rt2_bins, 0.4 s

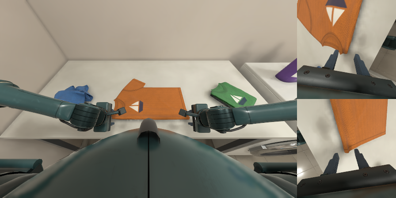R 338 -212 854, 46 0 -89, 89 0 46, 46. L 333 180 866, 44 0 -90, -90 0 -44, 46. Base. Head 0 52. Camera 105 0 1306, 62 0 -79, 0 -100 0

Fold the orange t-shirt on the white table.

0 133 128 131 128 133 128 148 132 128 132 128 132 128 147 128 128 128 128 128
